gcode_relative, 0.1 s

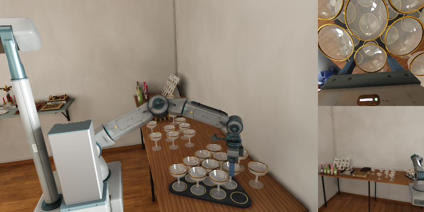R -66 -661 112, 0 0 -100, 87 -50 0, 90. Base. Camera -855 -195 729, 94 -15 -31, -18 -98 -6

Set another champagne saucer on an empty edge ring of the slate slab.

G91 G1 X0.0 Y0.0 Z0.0 A0.0 B0.0 C0.0 S100.0
